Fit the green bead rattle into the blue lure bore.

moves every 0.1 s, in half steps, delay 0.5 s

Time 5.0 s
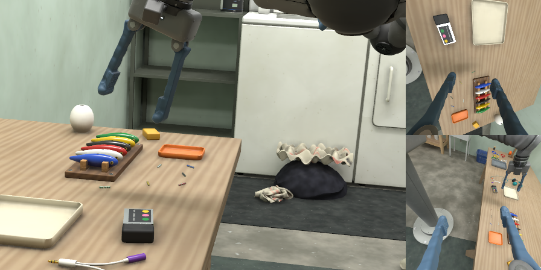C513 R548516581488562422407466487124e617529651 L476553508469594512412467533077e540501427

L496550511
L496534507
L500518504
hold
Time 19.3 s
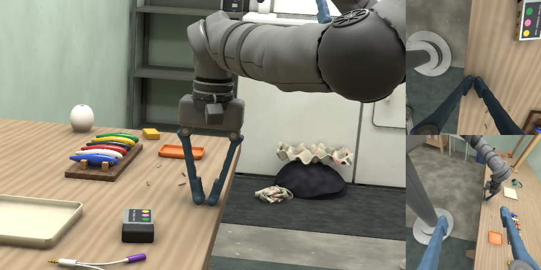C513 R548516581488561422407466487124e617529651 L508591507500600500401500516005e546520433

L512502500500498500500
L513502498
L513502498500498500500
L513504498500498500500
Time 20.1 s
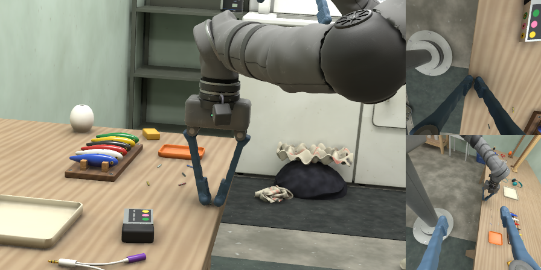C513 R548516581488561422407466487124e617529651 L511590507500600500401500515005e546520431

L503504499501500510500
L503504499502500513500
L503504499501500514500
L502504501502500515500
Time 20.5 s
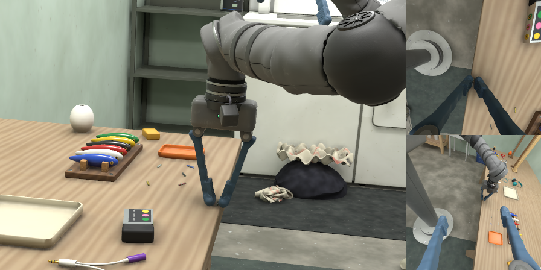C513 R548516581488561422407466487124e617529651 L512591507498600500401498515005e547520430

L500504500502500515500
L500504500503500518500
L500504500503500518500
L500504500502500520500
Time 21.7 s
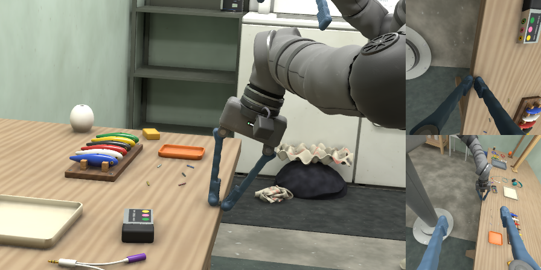C513 R548516581488561422407466487124e617529651 L513591506469595505406469514005e553525423

L497502486
L496502484
hold
hold
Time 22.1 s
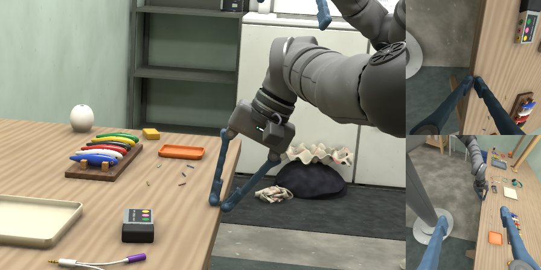C513 R548516581488561422407466487124e617529651 L513591507461592506409460513005e555527421

hold
hold
hold
L497502498499500502500
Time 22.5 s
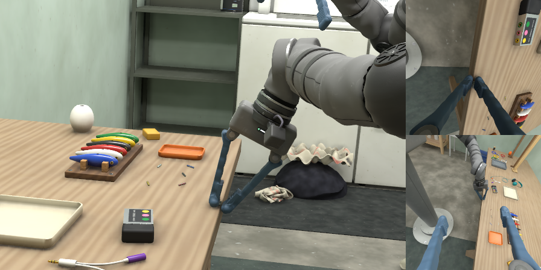C513 R548516581488561422407466487124e617529651 L513591505460591507410459513005e556527419

L497502501500500504500
L497504501500500512500
L497504501501500517500
L497504501504500521500
L497504501504500521500
L497504501502500515500
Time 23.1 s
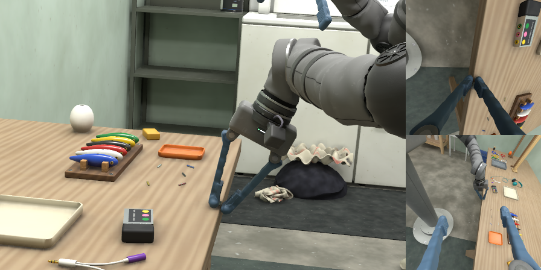C513 R548516581488561422407466487124e617529651 L513591504460591506410459513005e556527419

hold
hold
L499502502500500500495
hold
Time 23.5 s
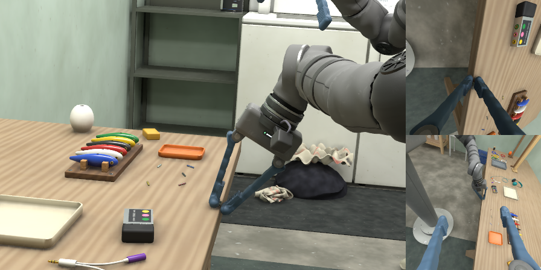C513 R548516581488561422407466487124e617529651 L513592504452587507414451513005e558529418

hold
hold
hold
hold
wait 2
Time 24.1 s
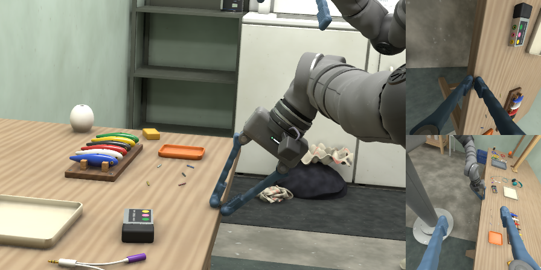C513 R548516581488561422407466487124e617529651 L513592504446584508417445512005e560530417

L497504501
hold
hold
hold
L497500501
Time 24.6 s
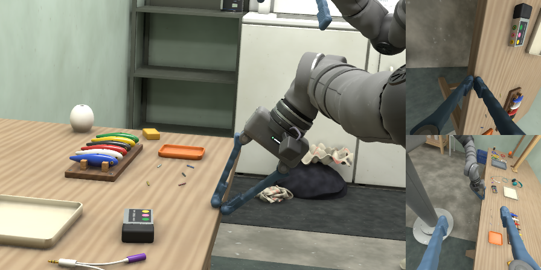C513 R548516581488561422407466487124e617529651 L513592504446584508417445512002e560530417

L497494501
L495484501
L489472503
L475464506495504504500
L465464512490506508500
L459462517481512512500
L457460521475516518500
L459460522469520521500
L459460522468522523500
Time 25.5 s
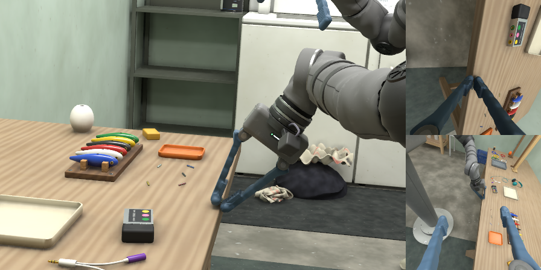C513 R548516581488562422407466487124e617529651 L512589504446584508417446512002e560529417

L460460525467522524500e467482548
L458460524467522524500
L460460525467522524500
L458460524465520523500
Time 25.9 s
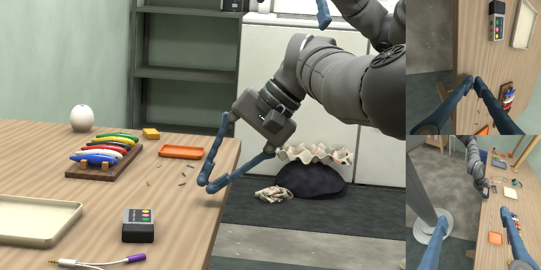C513 R548516581488562422407466487124e617529651 L506583507441581504422442523002e555527422

L460460525467522524500
L460460525467522524500
L461460526468522523500
L458462526468522523500
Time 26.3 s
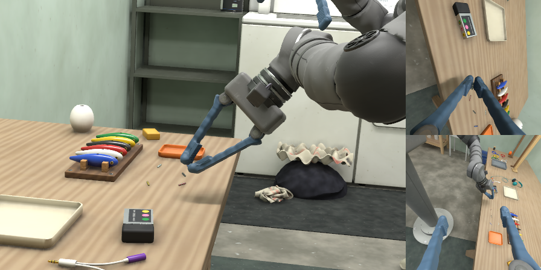C513 R548516581488562422407466487124e617529651 L499577511432573498433439542002e549524430

L455468529467522524500
L449478530467522524500
L445488537468522523500e476464544
L441496539468522523500
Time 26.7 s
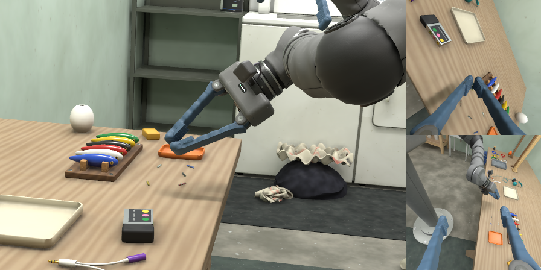C513 R548516581488562422407466487124e617529651 L491569515420560493451442565002e545521437

L439502540466522522500
L439504540466522522500
L438504542468522523500
L439506543468524523500
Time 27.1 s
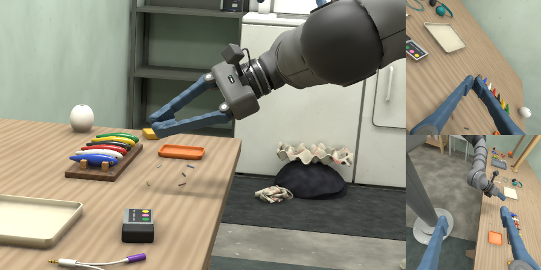C513 R548516581488562422407466487124e617529651 L483563520411546493468451581002e541516443

L439506543468524523500e490474555
L441508539466524522500
L449512535470520519500
L459518529474518517500
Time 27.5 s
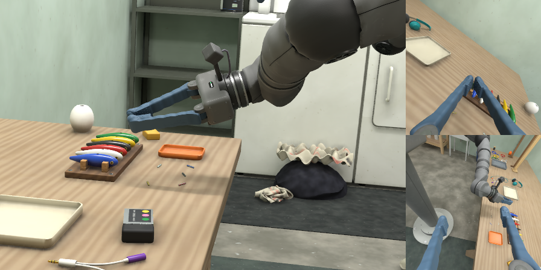C513 R548516581488562422407466487124e617529651 L472563527405532497486466593002e538511452

L475522518481514512500
L488522509488510509500
hold
hold
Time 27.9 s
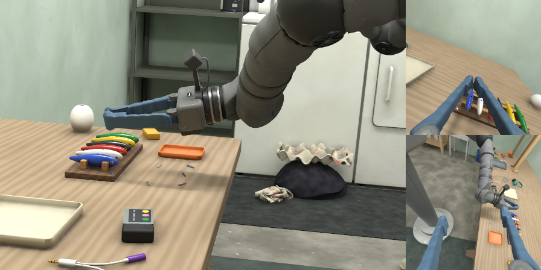C513 R548516581488562422407466487124e617529651 L461564535402518505502485599002e536507462

L502502501
L502502501
hold
L500500500498500499500
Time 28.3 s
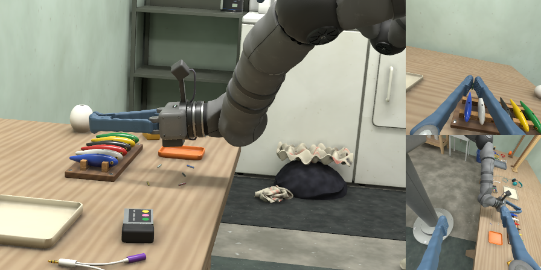C513 R548516581488562422407466487124e617529651 L456567539401510512512499599002e537508468

L500500500
L500502500
L503508499
L503514499
L505522499
L505528499
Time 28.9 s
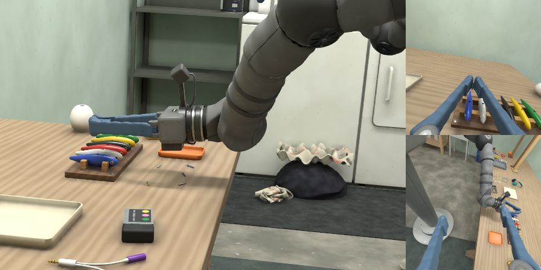C513 R548516581488561422407466487124e617529651 L456568539401510513513500599002e538509468

L507528497
L505522499
L503516499
hold
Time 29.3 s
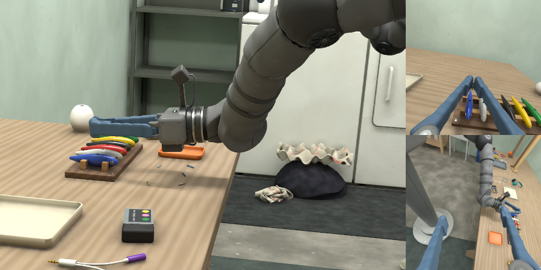C513 R548516581488561422407466487124e617529651 L456569539401510513513500599002e538509468

L500504500
hold
hold
L501504498
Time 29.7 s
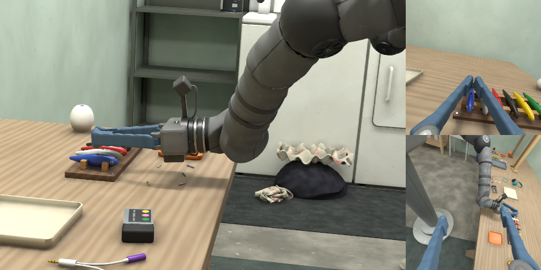C513 R548516581488561422407466487124e617529651 L457574539401510513513500599002e539513469

L501506498
L501508498
L500508500
L500508500
L500508500
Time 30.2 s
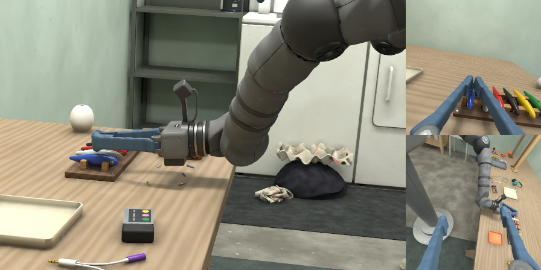C513 R548516581488561422407466487124e617529651 L457575539401510513513500599002e540513470

hold
hold
hold
L503504499
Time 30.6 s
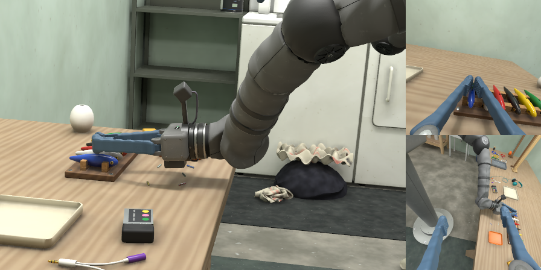C513 R548516581488561422407466487124e617529651 L457576538401510513513500599002e540514470

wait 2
L502504501
L500504500
hold
L499504497
L502502497
L502500497
L503500499
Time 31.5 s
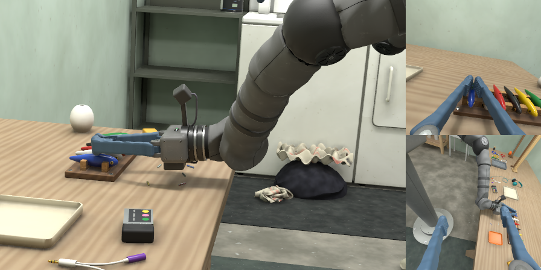C513 R548516581488561422407466487124e617529651 L457577538401510513513500599002e540515470

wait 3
L501500498
L501502498500500500510
L501502498500500500508
hold
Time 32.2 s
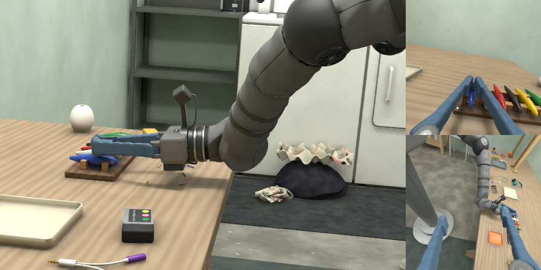C513 R548516581488561422407466487124e617529651 L457577539401510513513500599002e540515471

hold
hold
hold
hold
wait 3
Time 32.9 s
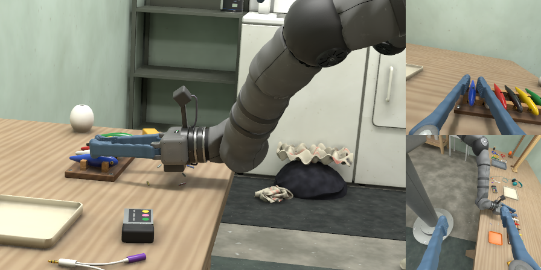C513 R548516581488561422407466487124e617529651 L457578538401510513513500599014e541515470

L499492502
L500486500
L499480495
L500482488
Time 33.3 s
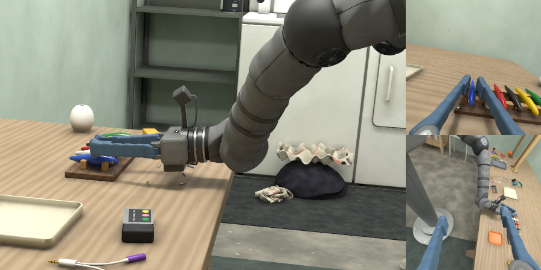C513 R548516581488561422407466487124e617529651 L457577538401510513513500599014e541515470

L500490481
L501498479
L500506484
L499508490
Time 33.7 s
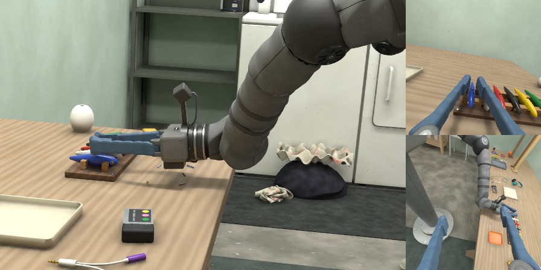C513 R548516581488561422407466487124e617529651 L457576538401510513513500599014e540515470

L499510497
L500508500
hold
hold
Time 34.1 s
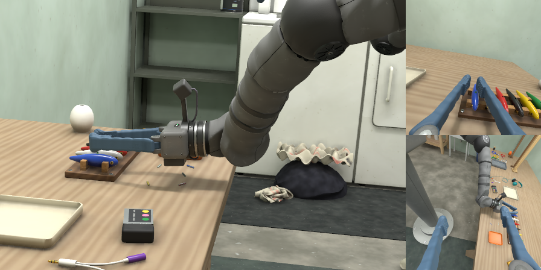C513 R548516581488561422407466487124e617529651 L457574535401510513513500599014e539513467

hold
L500498500
L500492500501500498540
L505478499499500495540
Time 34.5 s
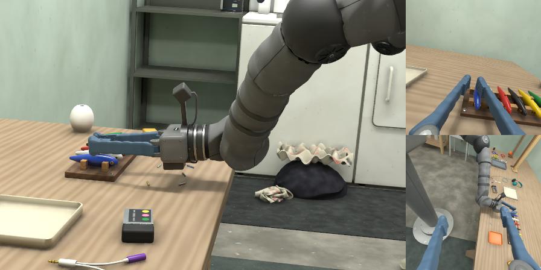C513 R548516581488561422407466487124e617529651 L457575535401510513513500599014e539514466

L514466497499500490540
L527454498498500480540
L540450496497500470540
L547446496496500465526e475424452
L550448495496500465500e481424458
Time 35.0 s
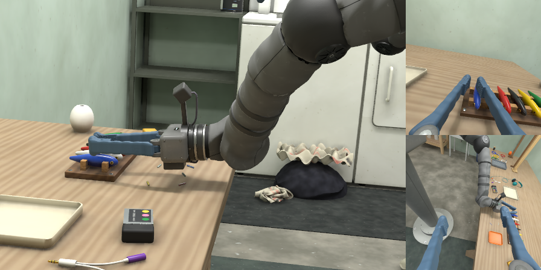C513 R548516581488561422407466487124e617529651 L457575535401510513513500599014e539514466

L543458495496500472500
L530470497496500479500
L517484499498498487500
hold
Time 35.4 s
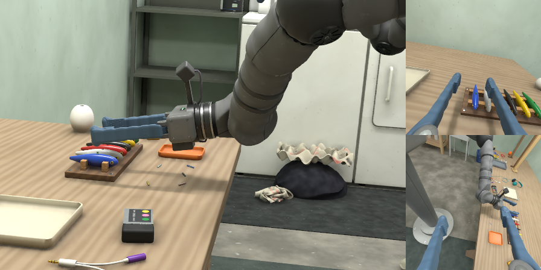C513 R548516581488561422407466487124e617529651 L461568534403521513513500599070e536506459

L503500499499500497500
hold
hold
hold
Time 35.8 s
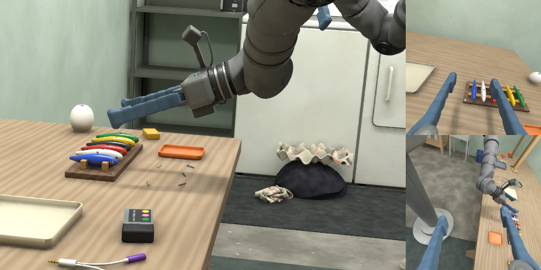C513 R548516581488561422407466487124e617529651 L469561533408538512513500599080e533494453

hold
hold
hold
hold
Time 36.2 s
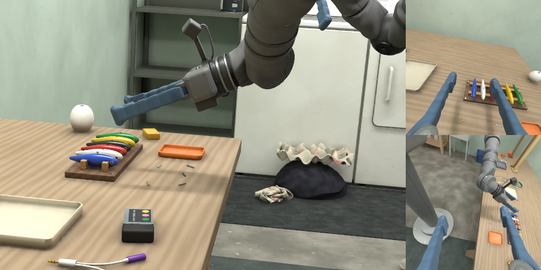C513 R548516581488561422407466487124e617529651 L470560533409541512513500599080e533493452

hold
hold
hold
hold
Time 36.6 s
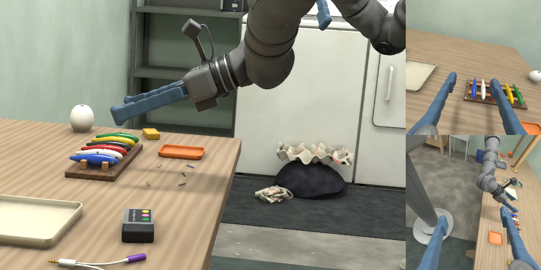C513 R548516581488561422407466487124e617529651 L470560533409541512513500599080e533493452

hold
hold
hold
hold
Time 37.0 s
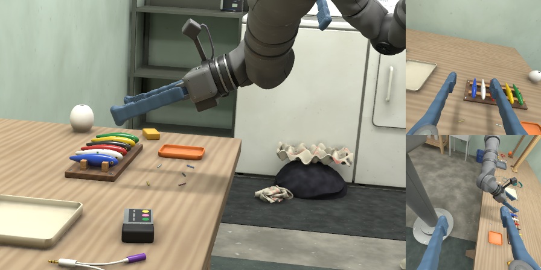C513 R548516581488562422407466487124e617529651 L470560533409541512513500599080e533493452

done
